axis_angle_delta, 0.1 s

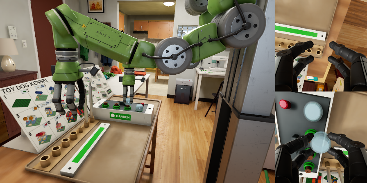R 397 -141 144, 0 1 -100, -22 98 1, 28, tips 19 -23 146, 18 21 146, -18 21 146, -18 -22 146. L 458 271 249, 0 0 -100, -22 98 0, 32, tips 19 24 147, 18 -24 147, -18 -24 147, -18 24 147. Base. Camera 146 677 453, 23 -93 -29, -97 -25 3

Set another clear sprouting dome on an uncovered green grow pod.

right position: 1.0 -2.4 -0.1; rotation: -0.49 0.08 0.87 1.4; gripper: 1.3; thumb: 0.0 0.7 -0.2; index: 0.0 -1.1 -0.3; middle: 0.0 -1.0 -0.3; ring: 0.0 1.1 -0.3
left position: 0.0 0.0 0.0; gripper: 3.2; thumb: 0.0 0.0 0.0; index: 0.0 -0.1 0.0; middle: 0.0 0.0 0.0; ring: 0.0 -0.1 0.0
base: 0.0 0.0 0.0
